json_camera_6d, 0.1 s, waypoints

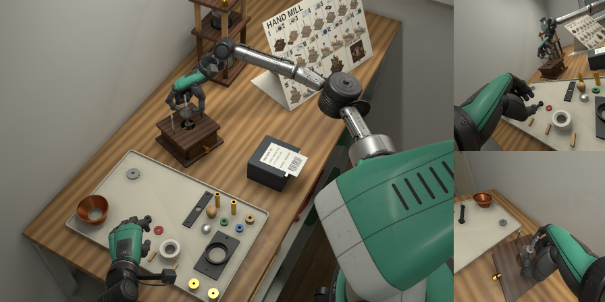R -117 -110 1406, -3 86 51, -99 -8 8, 18, tips 16 23 107, 17 68 108, 6 45 63, -10 43 56, -22 42 51. L -192 202 1153, 14 10 98, 21 97 -13, 16, tips 15 -32 124, 21 -62 125, 4 -62 125, -13 -63 122, -28 -65 109. Base. Camera 2004, -1 -63 -78
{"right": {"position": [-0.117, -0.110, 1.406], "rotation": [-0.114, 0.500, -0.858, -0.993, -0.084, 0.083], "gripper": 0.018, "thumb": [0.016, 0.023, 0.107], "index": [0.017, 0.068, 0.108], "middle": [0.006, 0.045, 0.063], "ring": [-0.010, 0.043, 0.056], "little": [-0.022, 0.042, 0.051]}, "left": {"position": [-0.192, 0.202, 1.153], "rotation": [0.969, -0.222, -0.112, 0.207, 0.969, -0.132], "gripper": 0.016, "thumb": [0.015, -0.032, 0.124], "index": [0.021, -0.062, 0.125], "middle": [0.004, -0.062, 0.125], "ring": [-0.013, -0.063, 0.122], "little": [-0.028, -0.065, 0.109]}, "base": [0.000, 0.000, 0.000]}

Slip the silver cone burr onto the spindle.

{"right": {"position": [-0.117, -0.096, 1.422], "rotation": [-0.114, 0.498, -0.860, -0.993, -0.084, 0.083], "gripper": 0.003, "thumb": [0.017, 0.035, 0.103], "index": [0.019, 0.055, 0.103], "middle": [0.006, 0.045, 0.062], "ring": [-0.010, 0.043, 0.056], "little": [-0.021, 0.041, 0.051]}, "left": {"position": [-0.192, 0.202, 1.153], "rotation": [0.970, -0.216, -0.109, 0.201, 0.971, -0.130], "gripper": 0.016, "thumb": [0.015, -0.031, 0.124], "index": [0.021, -0.062, 0.125], "middle": [0.004, -0.063, 0.125], "ring": [-0.013, -0.063, 0.122], "little": [-0.028, -0.064, 0.109]}, "base": [0.000, 0.000, 0.001]}
